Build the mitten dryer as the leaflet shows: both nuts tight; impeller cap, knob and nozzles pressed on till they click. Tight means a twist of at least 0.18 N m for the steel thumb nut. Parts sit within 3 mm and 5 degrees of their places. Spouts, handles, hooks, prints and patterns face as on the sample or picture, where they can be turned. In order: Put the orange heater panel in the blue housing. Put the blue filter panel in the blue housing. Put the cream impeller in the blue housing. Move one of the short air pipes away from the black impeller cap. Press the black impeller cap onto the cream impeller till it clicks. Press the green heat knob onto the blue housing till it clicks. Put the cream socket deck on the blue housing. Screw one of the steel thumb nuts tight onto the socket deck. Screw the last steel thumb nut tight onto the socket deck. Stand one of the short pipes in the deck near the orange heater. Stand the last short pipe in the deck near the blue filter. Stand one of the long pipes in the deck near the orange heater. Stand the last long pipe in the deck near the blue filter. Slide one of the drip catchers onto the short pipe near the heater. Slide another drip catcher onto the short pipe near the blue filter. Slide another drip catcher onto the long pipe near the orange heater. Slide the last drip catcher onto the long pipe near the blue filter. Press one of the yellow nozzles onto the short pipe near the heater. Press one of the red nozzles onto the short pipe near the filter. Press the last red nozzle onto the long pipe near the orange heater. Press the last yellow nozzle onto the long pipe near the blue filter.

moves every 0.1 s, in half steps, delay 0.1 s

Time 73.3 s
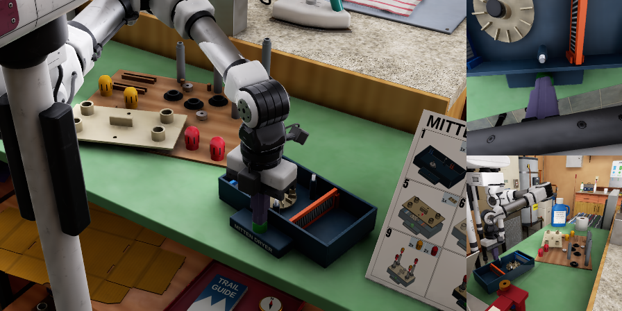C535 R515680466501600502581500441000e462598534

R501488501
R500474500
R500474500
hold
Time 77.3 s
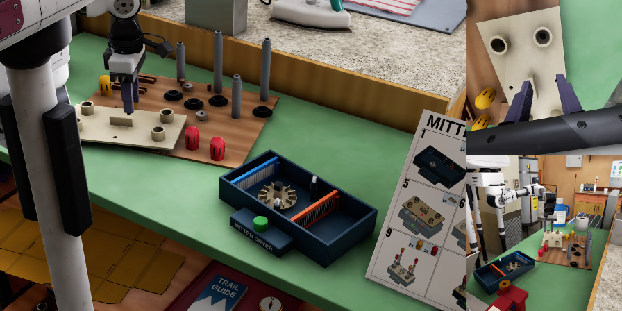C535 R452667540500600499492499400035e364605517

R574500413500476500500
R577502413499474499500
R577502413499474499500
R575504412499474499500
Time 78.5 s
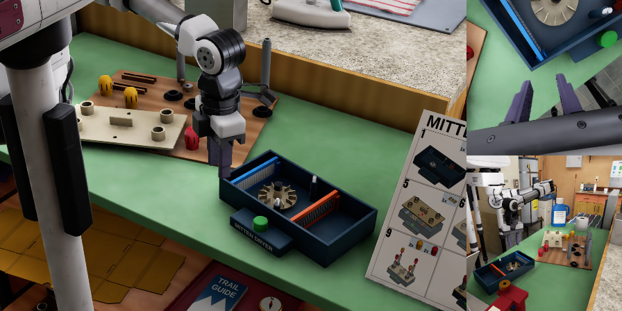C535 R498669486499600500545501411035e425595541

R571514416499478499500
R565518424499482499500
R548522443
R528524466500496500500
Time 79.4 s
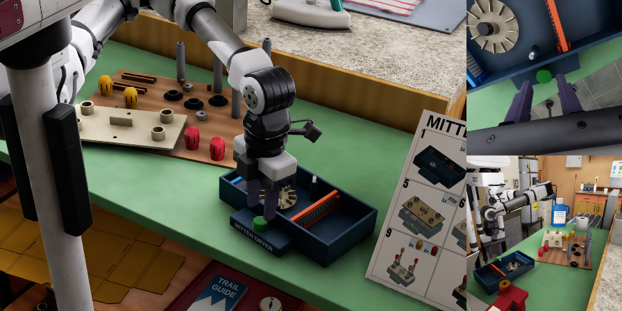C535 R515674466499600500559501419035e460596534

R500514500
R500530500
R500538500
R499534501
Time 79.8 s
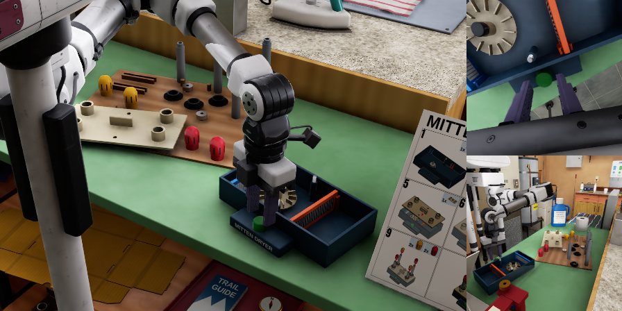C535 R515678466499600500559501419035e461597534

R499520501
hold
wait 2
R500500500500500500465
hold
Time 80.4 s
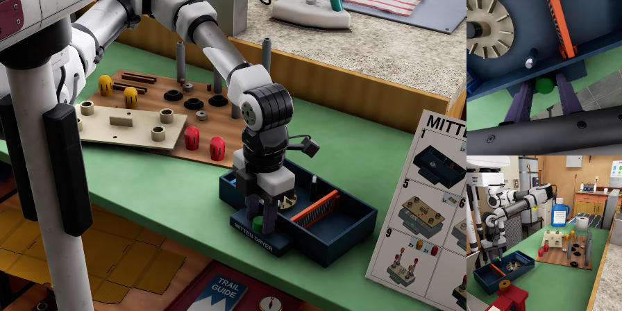C535 R515682466499600500559501419035e462600535

hold
hold
hold
hold
hold
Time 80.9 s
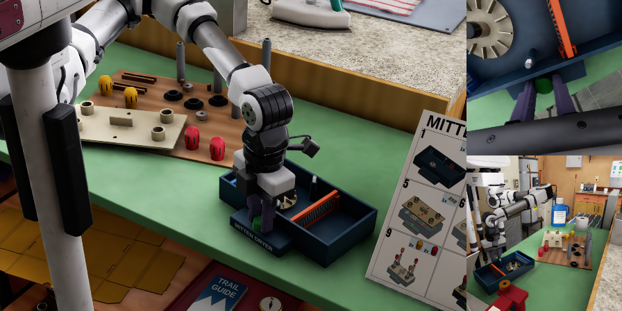C535 R515682466499600500559501419025e462600535

hold
R500498500
R500496500
hold
hold
R500494500500500500510
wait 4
R499498501
R499494501
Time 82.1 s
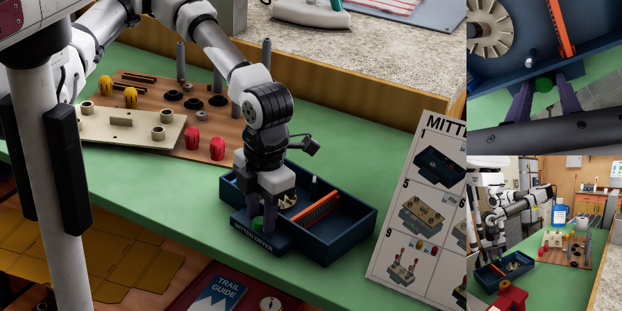C535 R515681466499600500559501419035e462599535

R500480500
R493460507
R482444524500504500500
R463444545500510500500
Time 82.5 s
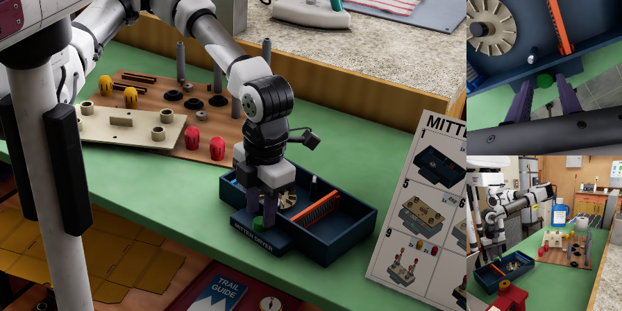C535 R515677467499600500558501419035e460597535

R445458566500518500500e394488526
R433474579500522500500e373502526
R429486584500524500500e365510520
R429494584500524500500
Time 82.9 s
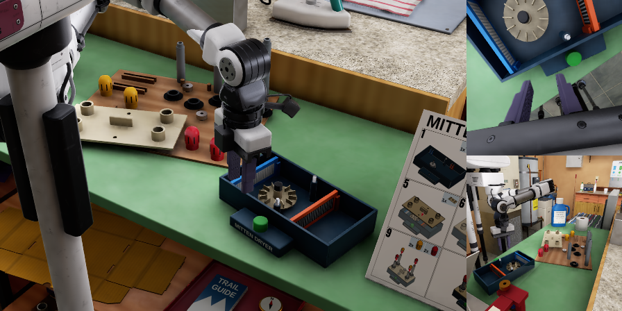C535 R504668479499600500549500413035e439594539

R427498585500524500500
R427500585500524500500
R427500585501524501500
R427500585501524501500
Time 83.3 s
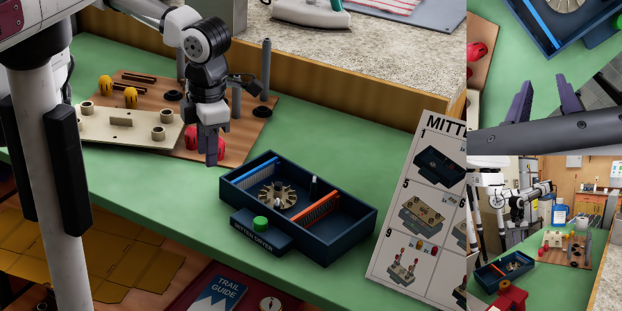C535 R489667496500600499533499406035e410597539

R427500585501524501500e383520463
R427500585500526500500e391524457
R427500585501526501500e404524455
R427500585501524501500e415516451
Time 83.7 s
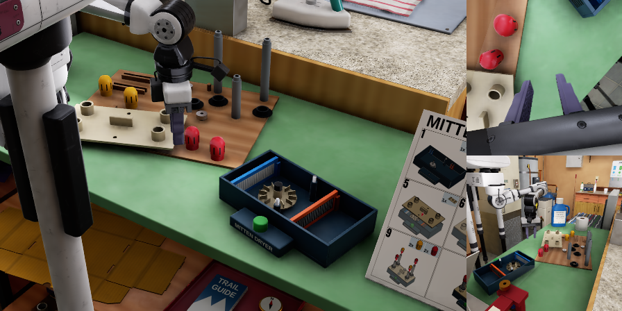C535 R474667514500600499516499401035e386601532

R427500585501524501500e423516451
R427500585500524500500
R429502584500524500500
R428506581501522501500
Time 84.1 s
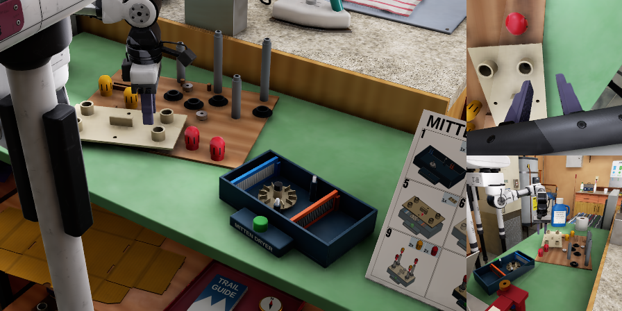C535 R459667532500600499499499400035e369605521

R431512578501520501500
R445518566501514501500
R463524545
R480520522
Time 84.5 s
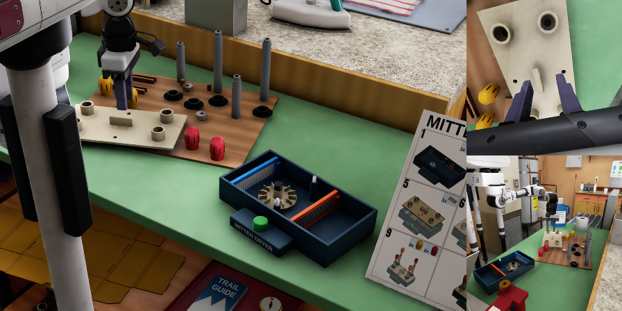C535 R445669547500600499485499401035e361608515

R492510509500502500500
hold
hold
hold
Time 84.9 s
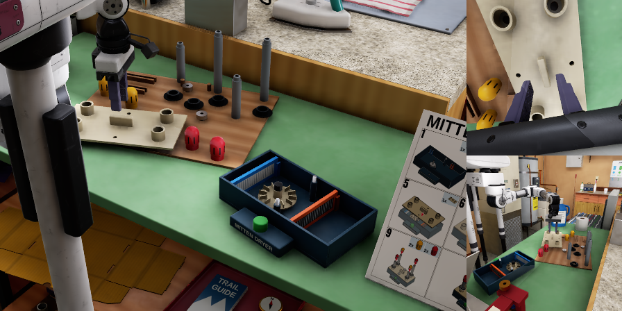C535 R443672550500600499484499401035e360609514

hold
R501512499501500501492
R501524499
R500540500
R500546500
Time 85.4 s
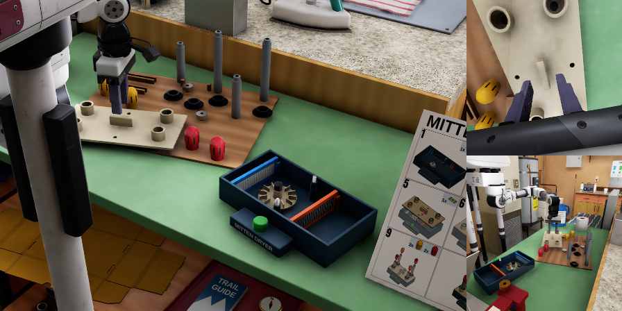C535 R443674550500600500484500401035e361610514

R500544500
R500532500
R500518500
R500506500
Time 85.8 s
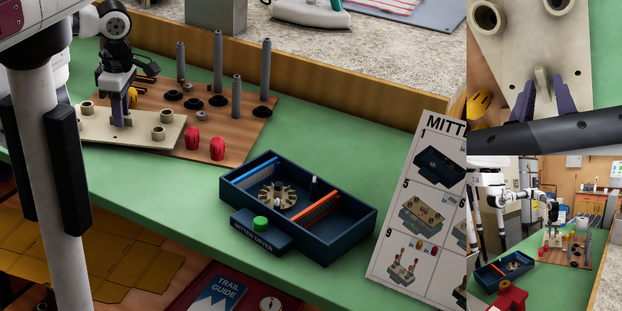C535 R443683550500600500484500401027e361614515

hold
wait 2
R500500500500500500473
hold
hold
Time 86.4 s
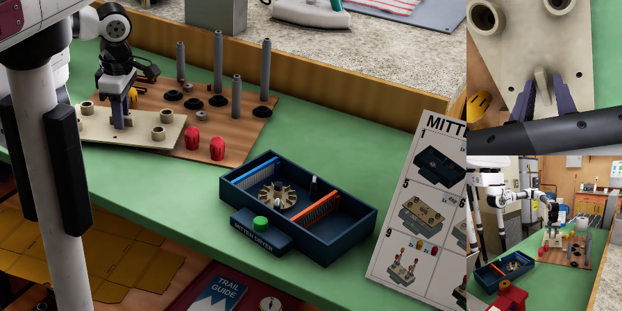C535 R443683550500600500484500401026e361614515

hold
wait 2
R500496500
R500482500
R501462499e496490496
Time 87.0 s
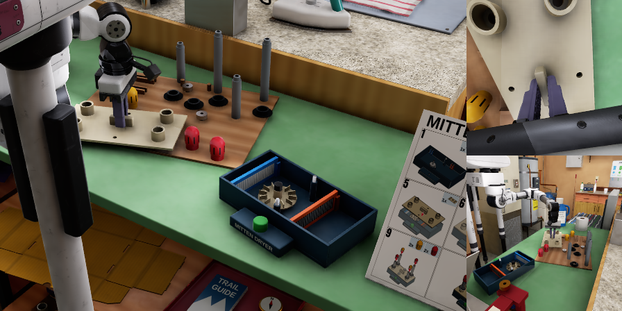C535 R443683550500600500484500401012e361614515

R512436492500504500500
R527416481500508500500
R552418463500514500500
R569436446500518500500
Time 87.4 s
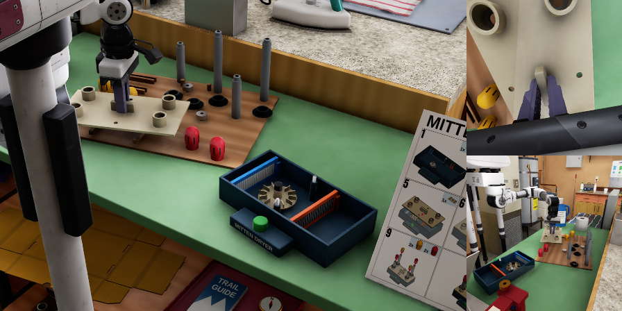C535 R446671549500600500481500402012e362609515

R583458437500520500500
R588476434499518499500
R591490431499518499500
R592496429499520499500
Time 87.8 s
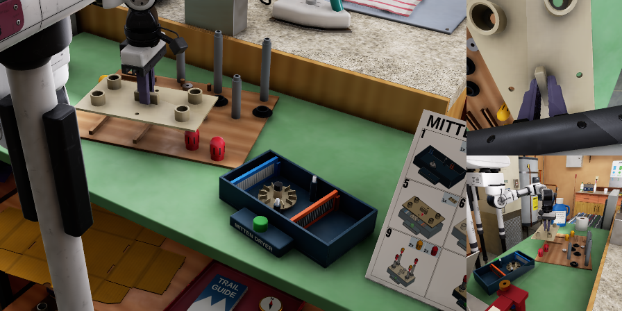C535 R461661536499600500469500405012e372603524

R592498429500520500500
R592498429500520500500
R592500429500518500500
R592500429499518499500
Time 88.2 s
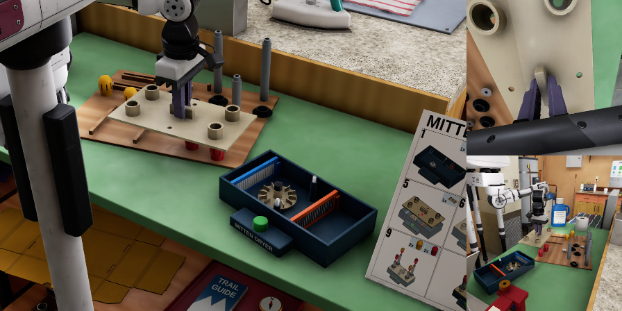C535 R480661522499600500455500410012e391600534

R591498428499520499500
R591498428500520500500
R592498429500520500500
R591500431500518500500
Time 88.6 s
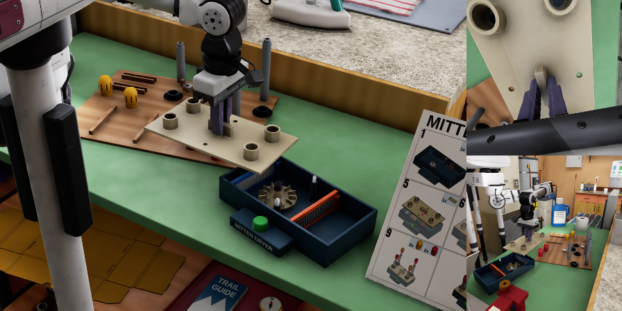C535 R499661507499600500444499417012e416598541

R591500431501518499500
R591502431501518499500
R588508431499516499500
R580514437499514499500
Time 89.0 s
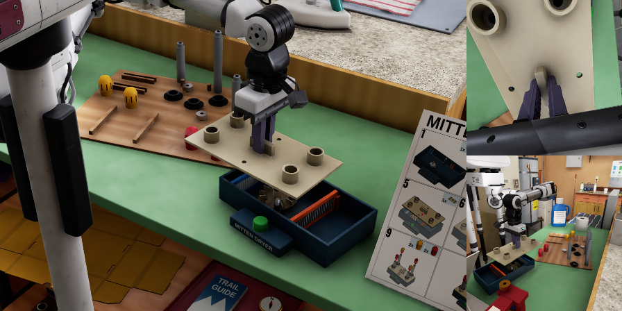C535 R518661492499600501433500426012e442597540

R560520454
R535524472
R515516489
R503506497500500500500
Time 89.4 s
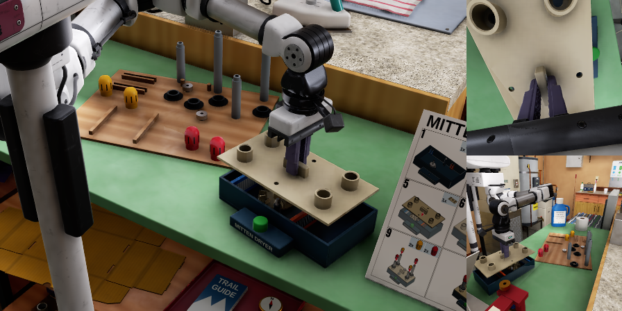C535 R531665482499600500429500430012e459600536

R500498500
hold
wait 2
R500512500
R500526500
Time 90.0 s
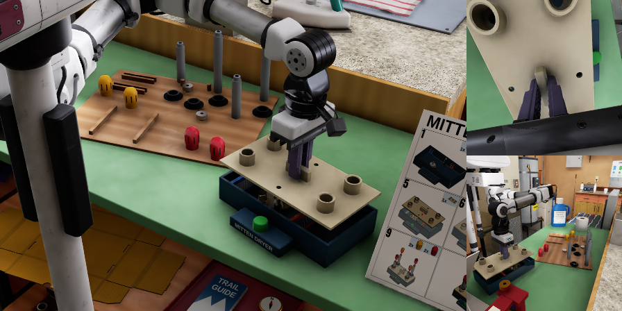C535 R532666482499600500429500430012e460600535

R500530500
R500526500
R500524500
R500520500
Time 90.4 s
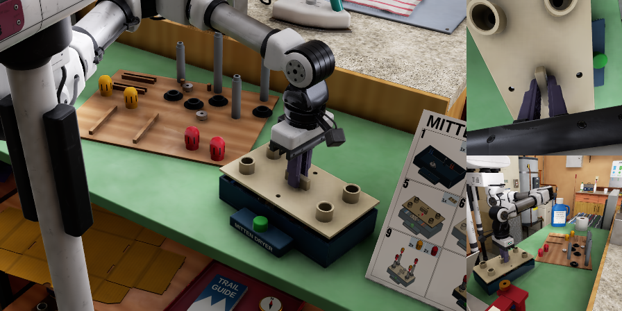C535 R532671482499600500429500430012e460602536

R500512500
hold
hold
R500500500500500500529
hold
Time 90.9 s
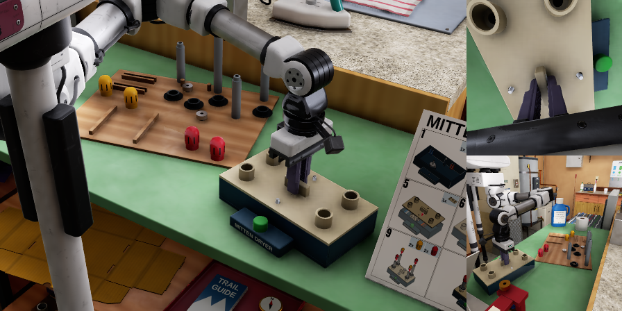C535 R532674482499600500429500430012e461604536

hold
hold
hold
hold
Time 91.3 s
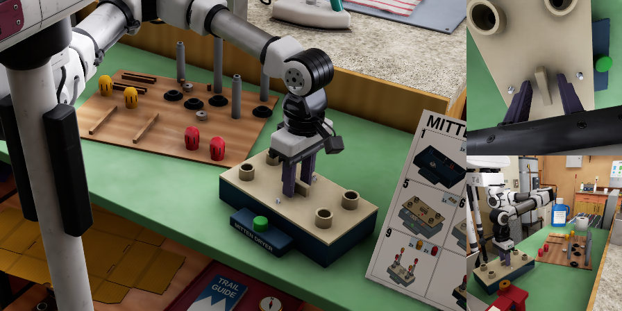C535 R532674482499600500429500430041e461604536

R500498500
R500486500
R497470503
R490456520500494500500e475486507
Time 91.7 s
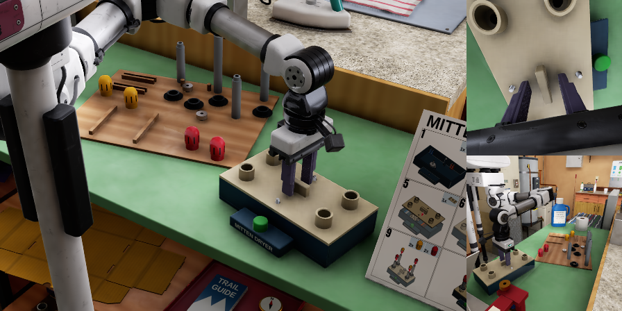C535 R532672482499600500429500430041e461603536

R479452542500484500500
R462466568500464500500
R451482585500446500500
R448496595500436500500
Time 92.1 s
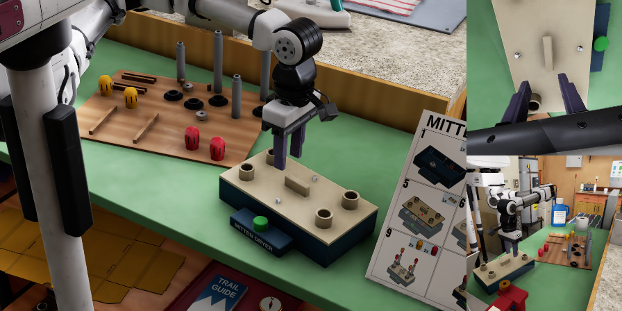C535 R526664492500600500442500418041e452600538

R448500595500432500500
R448504595500432500500
R448504595500432500500
R448506595500432500500
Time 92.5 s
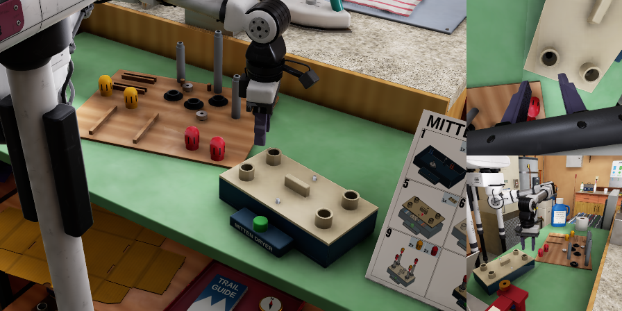C535 R515664512500600500487500401041e432598541

R448506595500432500500
R448504595500432500500
R446504594500434500500
R446506594500434500500
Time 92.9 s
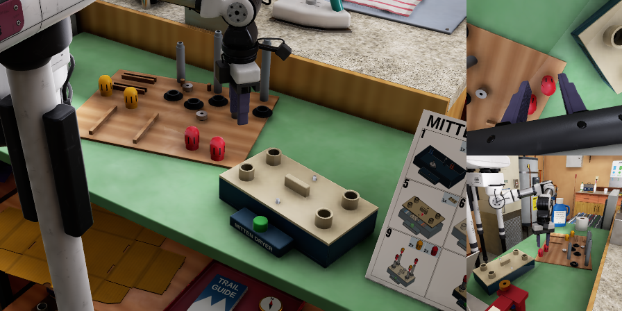C535 R505665531500600499536499407041e417597540

R446508594500432500500
R449510594501432501500
R449516591501434501500
R451530585500442500500
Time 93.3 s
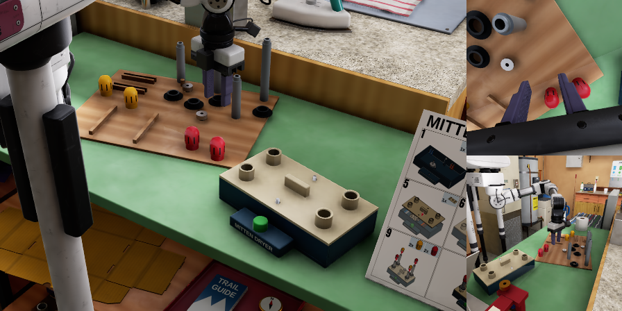C535 R494667551500600499575499434041e406597538

R458542575500452500500
R472544550500470500500
R486538525
R496524507
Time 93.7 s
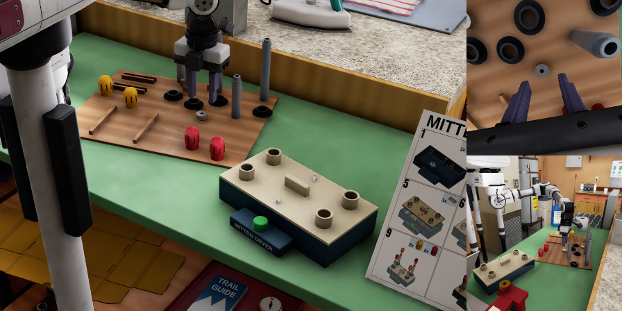C535 R486675564501600499591499459041e401600538

R499510501501500501500
R500500500
hold
hold
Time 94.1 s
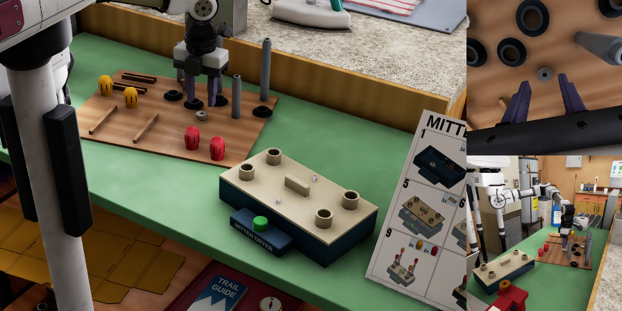C535 R486677565500600499591500460041e401602538

hold
R500508500
R500520500
R500534500
R500540500
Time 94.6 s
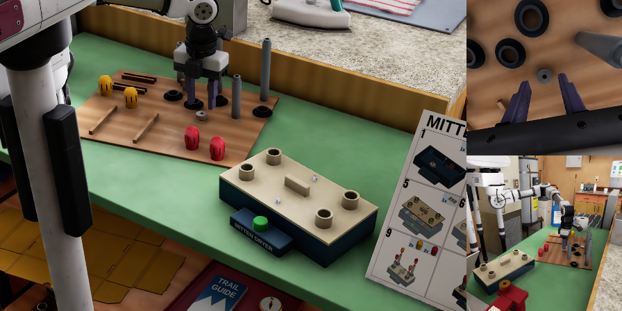C535 R486680565500600500591500459041e402602538

R500536500
R501526501
R500514500
hold
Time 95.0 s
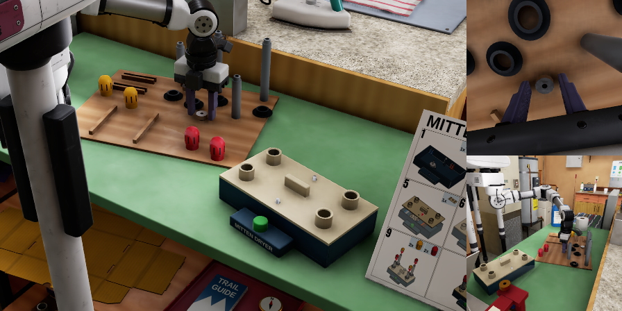C535 R486686565500600499591500460041e402606539

hold
R501500499499500499460
hold
R500500500500500500500
hold
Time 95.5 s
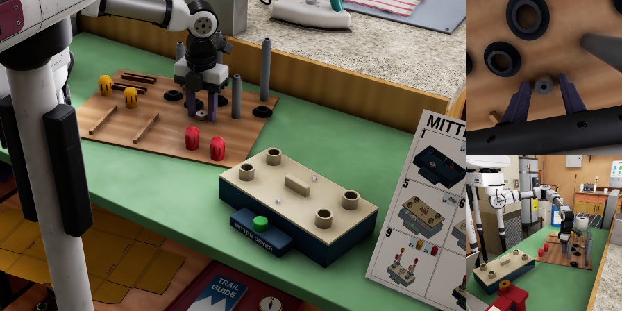C535 R486687565501600499591499460041e402607539

hold
hold
R500498500
R501486499
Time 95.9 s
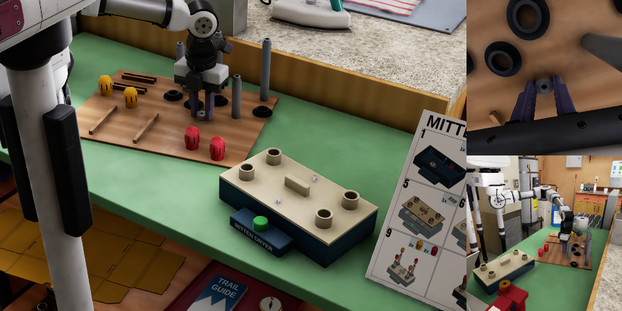C535 R486686565500600499591499460025e402606539

R504470490500498500500
R515460462500494500500
R526456435500488500500
R536460417500482500500
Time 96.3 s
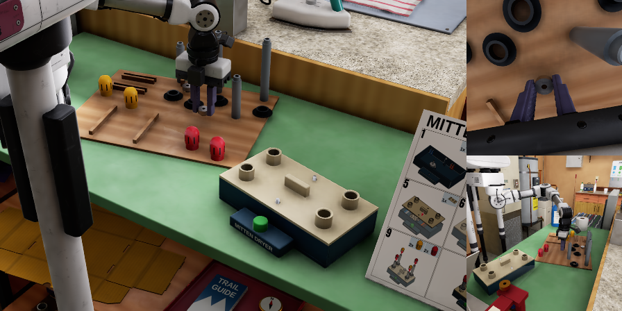C535 R488680560500600499593499462025e402603539

R540466407500478500500
R541470403500476500500
R539472401500476500500
R541474400497476500500
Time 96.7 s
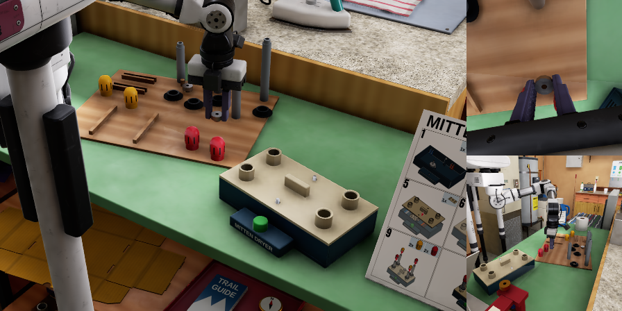C535 R496673540500600500597500477025e407596539

R539476401497476500500
R539476401500476500500
R539474401500476500500
R541474400500476500500e563500505
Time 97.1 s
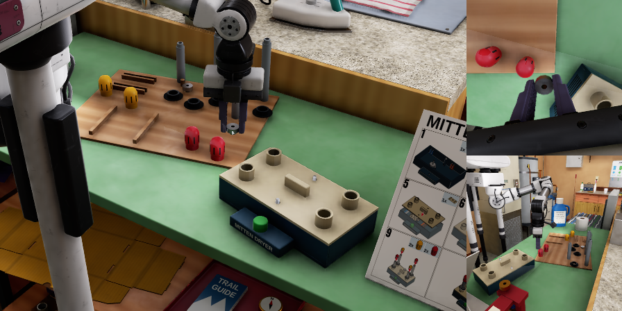C535 R504668520500600500600500494025e417591539

R541476403497474500500e568518507
R541478403497474500500e574506501
R539478401500476500500e580484491
R539480398500476500500
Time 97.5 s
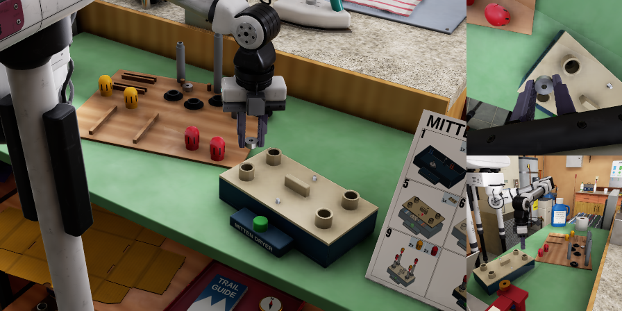C535 R512663499499600499599501512025e431590539

R541484400500476500500
R538500406500478500500
R535516416500484500500
R523528443499490499500
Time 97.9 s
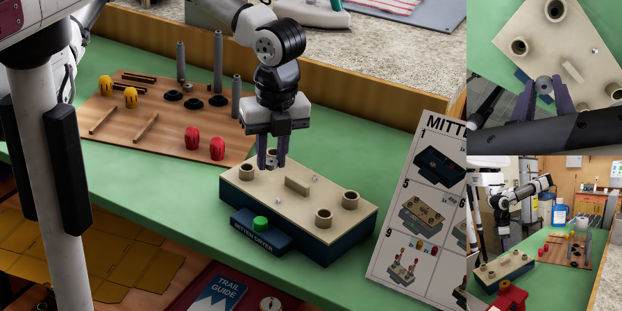C535 R520662479499600500596501528025e449586535

R512530471
R502522491
hold
R500500500
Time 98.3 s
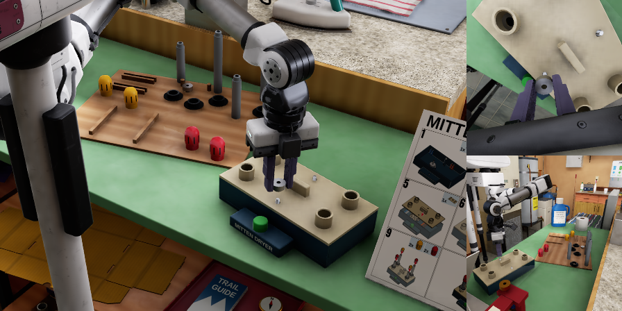C535 R522667473499600500595501531025e458587532

hold
hold
hold
R500508500500486500500
R500516500500474500500
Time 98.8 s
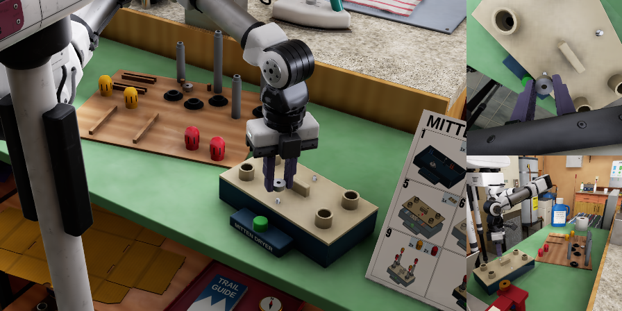C535 R522667473499600500595501531025e458587532

R500520500500470500500
R501520501500476500500
R500522500500486500500
R500520500500502500500
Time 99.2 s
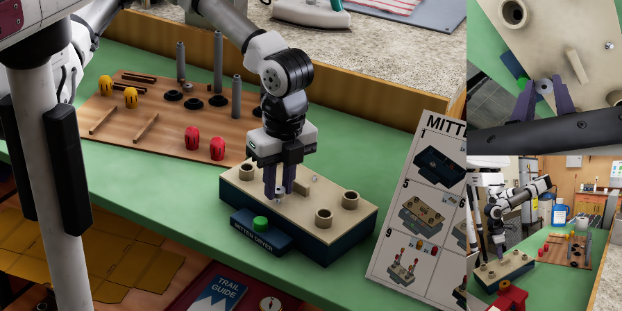C535 R523671473499600500587501549025e459588532

R500512500500542500500
R500504500500582500500
R500504500500604500500
R500504500500610500500
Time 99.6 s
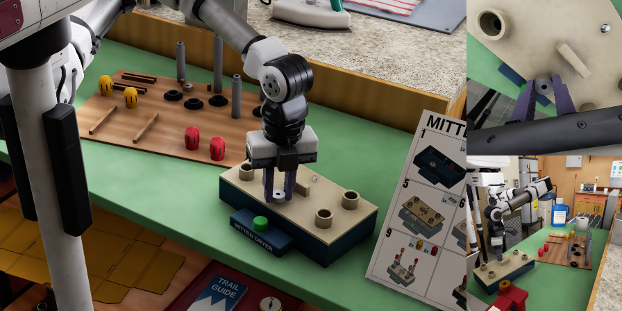C535 R523673473499600500599501514025e460590533

R500504500500612500500e501530508
R500504500500612500500
R500504500500610500500
R500504500500610500500
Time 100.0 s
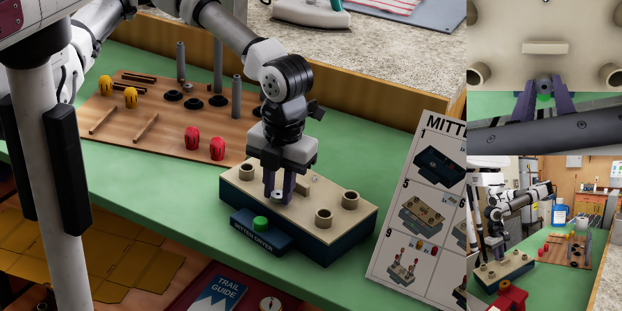C535 R523673473499600500580501440025e459595534

R500504500499612501500e500526506
R500502500499612501500
R500502500500610500500
R500502500500610500500
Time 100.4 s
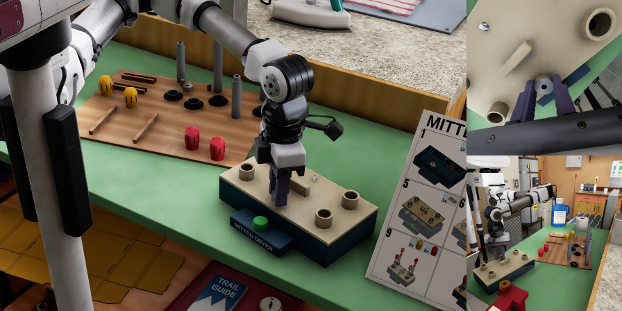C535 R523673473499600500514500401025e459599535

R500502500500610500500
R500502500500610500500
R500502500499610501500e502524504
R500502500499610501500
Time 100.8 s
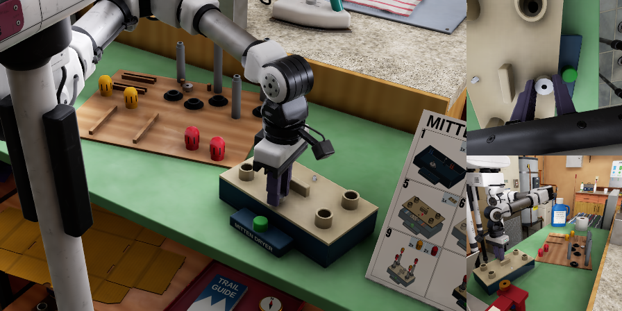C535 R523673473499600500440500420025e459602536

R500502500500610500500
R500502500499610499500
R500502500499610501500
R500502500499610501500e501518501
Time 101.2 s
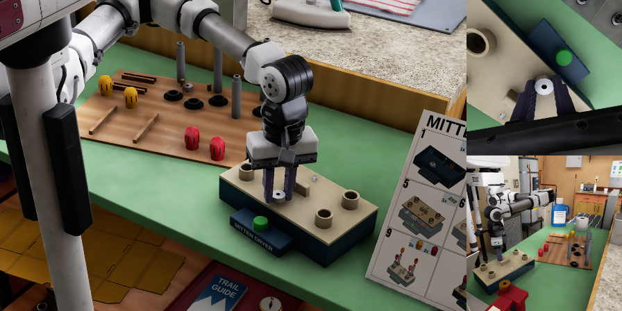C535 R523673473499600500401499486025e459605537

R500502500499610501500
R500502500499610501500
R500502500500610500500
R500502500500610500500
